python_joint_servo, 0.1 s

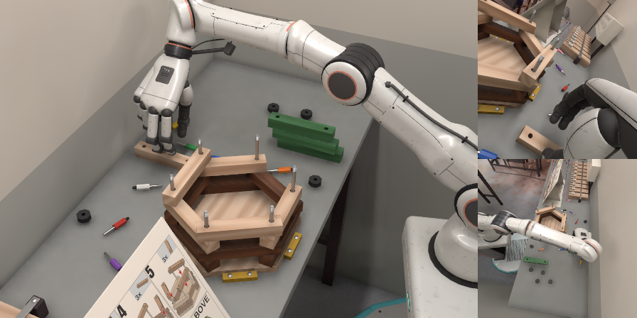R joints 26 57 37 0 113 -135, 736 -182 86, -1 1 -100, 30 95 0, 46, tips 21 33 176, 33 100 178, 9 100 178, -14 57 93, -30 56 84. Torso joints 404. Base. Camera 424 879 969, 11 -75 -65, -99 -15 0
arm.servo_j([0.449, 0.991, 0.646, -0.007, 1.970, -2.364])
arm.gripper.move(0.046)
arm.move_thumb(0.021, 0.033, 0.176)
arm.move_index(0.033, 0.100, 0.178)
arm.move_middle(0.009, 0.100, 0.178)
arm.move_ring(-0.014, 0.057, 0.093)
arm.move_little(-0.030, 0.056, 0.084)
torso.move(0.404)
base.move(0.000, 0.000, 0.000)

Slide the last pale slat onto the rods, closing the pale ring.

arm.servo_j([0.451, 1.008, 0.671, 0.022, 1.908, -2.368])
